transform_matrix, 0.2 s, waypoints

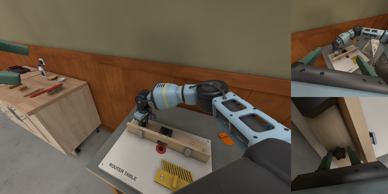R 542 -179 56, 0 0 -100, -52 86 0, 47. L 401 140 526, 25 -88 -40, -96 -17 -21, 110. Base. Camera 104 -30 593, 77 -28 -57, -34 -94 0
right matrix: -0.857 -0.516 -0.003 0.542 -0.516 0.857 0.001 -0.179 0.002 0.003 -1.000 0.056; gripper: 0.047
left matrix: -0.113 -0.963 0.245 0.401 -0.440 -0.173 -0.881 0.140 0.891 -0.207 -0.404 0.526; gripper: 0.110
base: 0.000 0.000 0.000

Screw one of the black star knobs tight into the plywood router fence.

right matrix: -0.976 -0.218 -0.003 0.543 -0.218 0.976 0.002 -0.179 0.002 0.003 -1.000 0.055; gripper: 0.034
left matrix: -0.113 -0.962 0.250 0.401 -0.438 -0.178 -0.881 0.140 0.892 -0.210 -0.401 0.526
